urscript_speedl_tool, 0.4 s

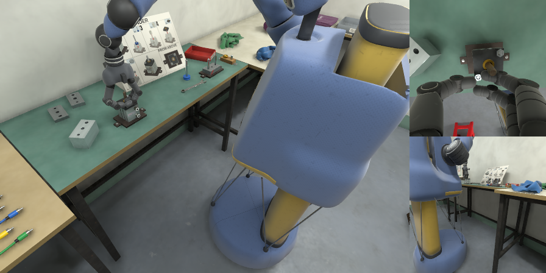R -291 529 716, 0 100 0, 72 0 69, 0, tips 0 -14 159, 15 15 161, -15 2 156. Base. Camera 1420, 3 69 72, 100 -4 0

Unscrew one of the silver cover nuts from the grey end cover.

speedl(in_tool([0.003, -0.010, 0.000, 0.00, -0.01, 1.56]), a=5)
rq_move(237)
set_thumb([0.000, -0.013, 0.003])
set_index([0.000, 0.015, 0.002])
set_middle([0.000, 0.019, 0.003])
set_base([0.000, 0.000, 0.000])
